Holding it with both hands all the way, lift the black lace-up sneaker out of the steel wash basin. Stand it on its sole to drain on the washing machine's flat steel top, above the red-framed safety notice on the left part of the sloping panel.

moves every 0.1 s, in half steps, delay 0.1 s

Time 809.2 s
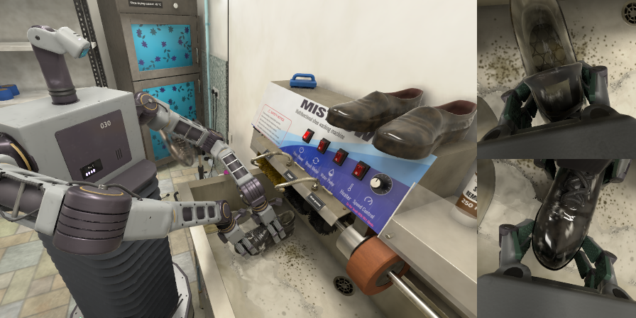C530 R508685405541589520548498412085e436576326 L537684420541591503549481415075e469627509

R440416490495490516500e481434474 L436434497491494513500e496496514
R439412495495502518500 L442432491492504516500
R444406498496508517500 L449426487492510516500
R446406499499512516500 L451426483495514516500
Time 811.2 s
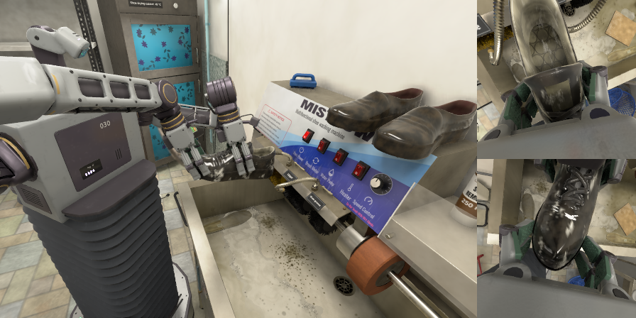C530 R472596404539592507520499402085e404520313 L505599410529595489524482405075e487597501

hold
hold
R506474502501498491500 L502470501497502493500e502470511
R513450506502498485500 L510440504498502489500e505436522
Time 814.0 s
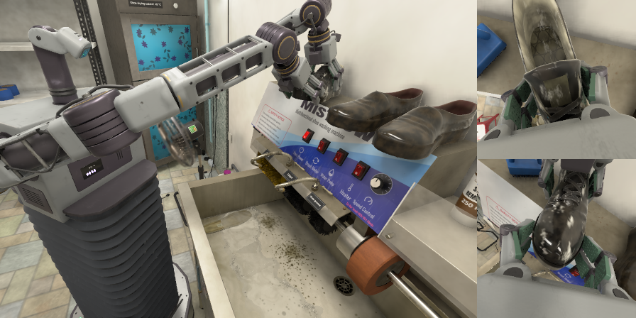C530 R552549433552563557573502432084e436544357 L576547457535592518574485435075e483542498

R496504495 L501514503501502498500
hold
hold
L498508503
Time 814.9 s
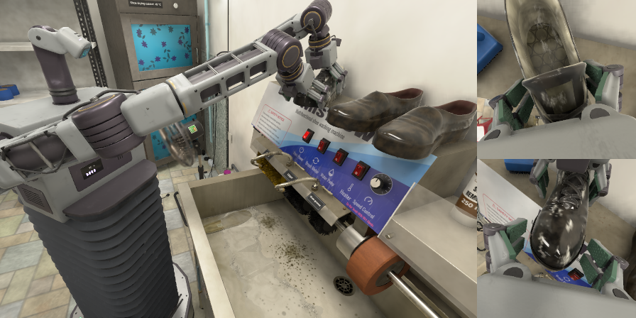C530 R554551433551563559574502433108e436546359 L577550458536591518573484434101e483543500

hold
R492496495 L497494498
R481486485 L487476494502498497500
R467474470 L477454488506498494500
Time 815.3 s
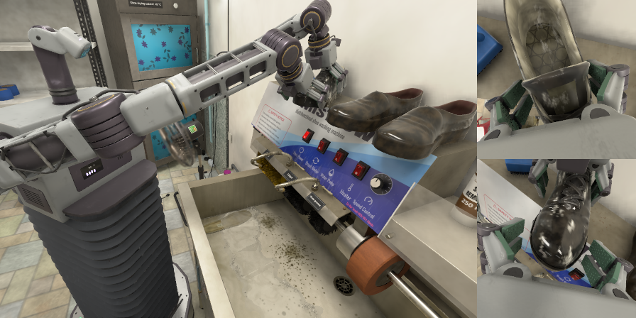C530 R553551433551563559574502433108e436546358 L577549458536591518573484434102e483543500

R455468455499500502500 L464434479511498490500
R450470449497500505500 L454424471516496486500
R449480451497500505500 L449426465518496483500e485460479
R454490454495498504500 L449432465519496481500e474444481
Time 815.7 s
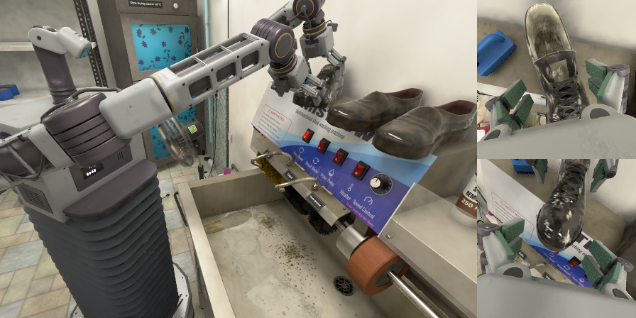C530 R546546425551564558574502433108e433542343 L571537454542587526573484434102e481537497

R459500460494498506500 L453440465518496483500e469440478
R464504467 L458448469517496485500e469446473
R472506473498500503500 L465460473515498488500e474456474
R477506476498500503500 L472468477511498490500e479466477
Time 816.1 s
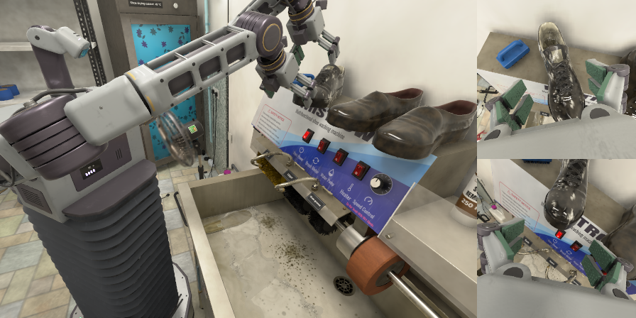C530 R537545416549567556574502433108e429540331 L561524446552576539573484434102e474525494

L481480488506498494500e489482484
R492498497
hold
hold
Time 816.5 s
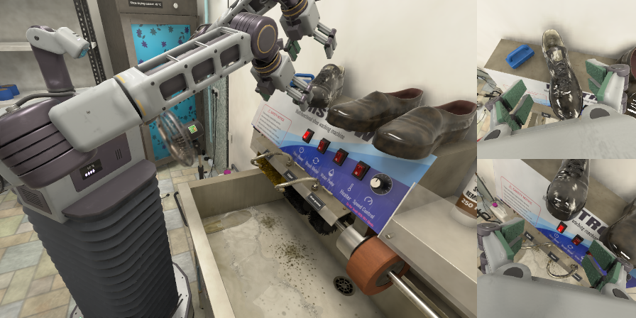C530 R535547413548568555574503433108e428540328 L557520443555571544573484434102e470520492

R497496498
hold
L494496494
L492494495
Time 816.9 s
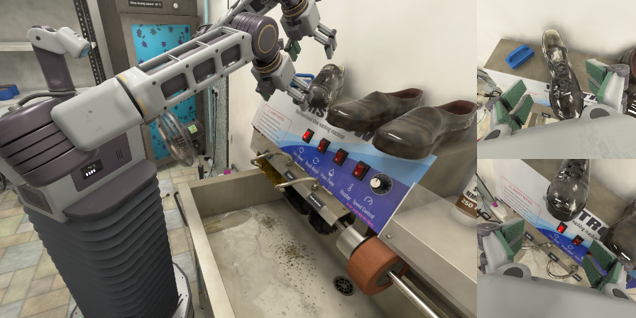C530 R535546413547569555574503433108e428540328 L557520444555572543573484434102e470520492

hold
hold
hold
L497496498
hold
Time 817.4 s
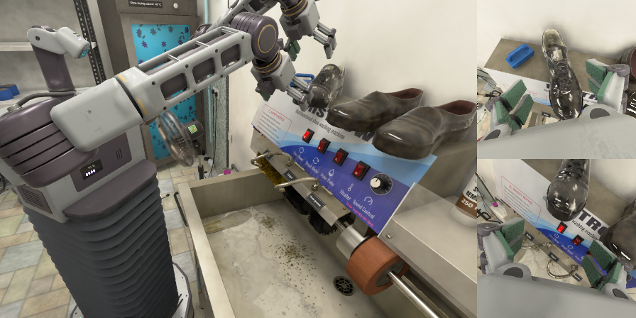C530 R535546413547569555574503433108e428540328 L557520443555572543573484434102e470520492

hold
hold
hold
hold
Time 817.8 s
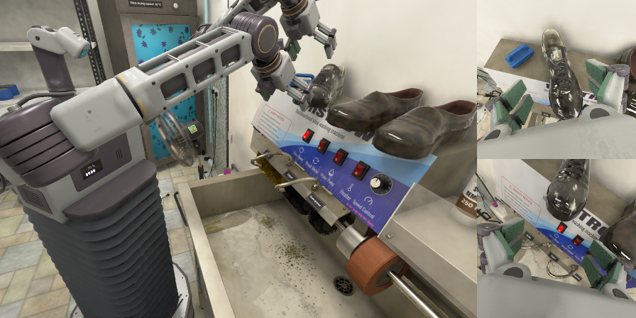C530 R535546413547569555574503433108e428540328 L557520443555572543573484434102e470520492

hold
hold
hold
hold
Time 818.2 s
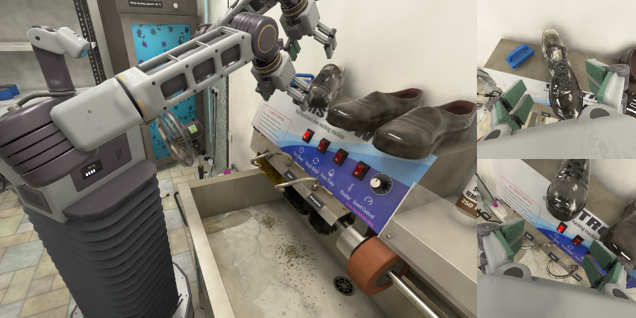C530 R535546413547569555574503433108e428540328 L557520443555572543573484434102e470520492

hold
hold
hold
hold
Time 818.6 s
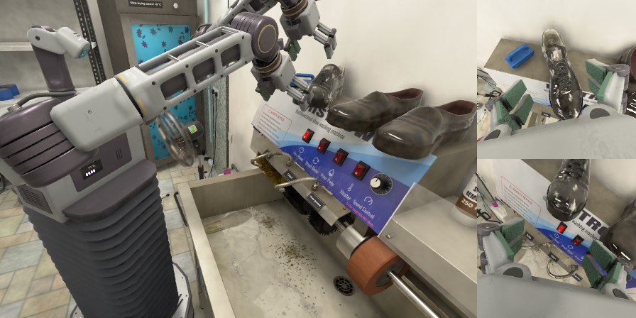C530 R535546413547569555574503433108e428540328 L557520443555572543573484434102e470520492

done
